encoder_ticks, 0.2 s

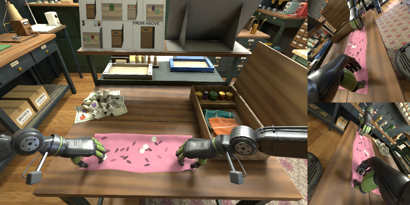R joints 98 59 -125 123 89 -22 -17, 367 -122 17, 4 8 -100, 29 95 9, 22, tips 16 31 123, 21 68 124, 4 68 125, -13 66 122, -28 67 109. L joints 92 77 -115 121 104 -33 -41, 371 238 19, 6 -7 -100, -36 93 -9, 36, tips 15 -21 125, 21 -72 125, 4 -72 125, -13 -73 122, -28 -74 109. Torso joints 356. Base. Head 0 40. Camera 107 14 538, 76 -1 -65, 0 -100 1
3165,2720,622,3450,3066,1797,1853,22,16,31,123,21,68,124,4,68,125,-13,66,122,-28,67,109,3092,2927,742,3419,3232,1670,1580,36,15,-21,125,21,-72,125,4,-72,125,-13,-73,122,-28,-74,109,356,0,0,2048,2048,2504

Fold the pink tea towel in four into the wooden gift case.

3164,2719,622,3448,3068,1797,1850,27,15,26,124,21,68,125,4,69,124,-13,64,122,-28,66,109,3089,2927,742,3415,3239,1671,1571,40,14,-17,126,21,-72,125,4,-72,125,-13,-73,122,-28,-75,109,356,0,0,2048,2048,2504
